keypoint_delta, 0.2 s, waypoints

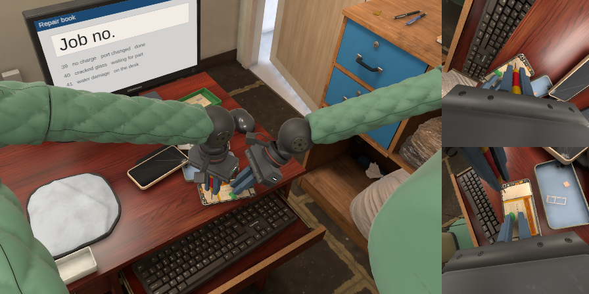R 73 803 648, -65 74 -18, -27 0 96, 13. L 10 768 617, 1 100 1, -85 0 52, 13. Base. Camera 824, 3 71 70, 100 -4 0

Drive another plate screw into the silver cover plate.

R499506500503501495500501503 L499504501518501498483501498
